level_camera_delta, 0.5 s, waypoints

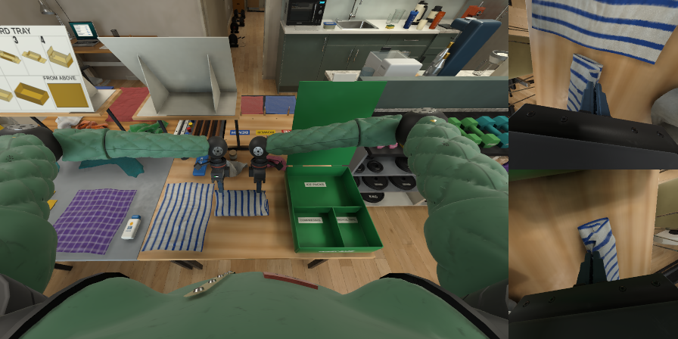R 22 672 401, 0 93 -38, 0 -38 -93, 2. L -150 672 401, 0 93 -37, 0 37 93, 2. Base. Head 0 52. Camera 763, 0 79 61, 100 0 0

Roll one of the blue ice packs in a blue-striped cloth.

R500516513496500500503 L500516512497500500503 B500500500 E500499
